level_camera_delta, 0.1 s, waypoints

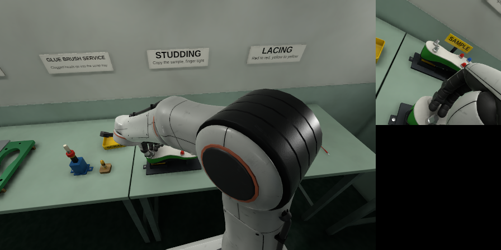R -164 614 509, 1 100 -1, 21 1 98, 22, tips 21 45 177, 34 88 178, 9 88 178, -14 57 94, -30 55 84. Base. Camera 761, 0 67 75, 100 0 0

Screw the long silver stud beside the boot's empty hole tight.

R501499499500445501501t500499500i500501500m500501500r500500500l500500500 B500500500
